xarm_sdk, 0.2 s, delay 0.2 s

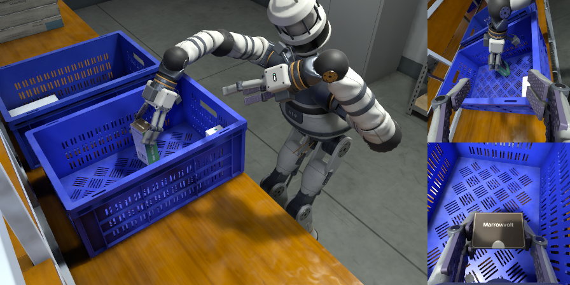R 669 -25 1059, 64 12 -76, 19 -98 0, 57. L 482 180 1230, 49 -72 -49, -81 -16 -57, 84. Camera 957 796 1763, -41 -63 -66, -82 57 -3
right.set_servo_cartesian([668.9, -25.3, 1059.1, 179.6, -40.8, 11.2])
right.set_gripper_position(402)
left.set_servo_cartesian([481.8, 179.6, 1230.4, -130.7, -41.7, -116.3])
left.set_gripper_position(594)

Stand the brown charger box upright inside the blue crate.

right.set_servo_cartesian([672.4, -24.9, 1046.9, 179.9, -40.9, 10.9])
right.set_gripper_position(361)
left.set_servo_cartesian([481.3, 179.6, 1230.4, -130.7, -41.7, -116.3])
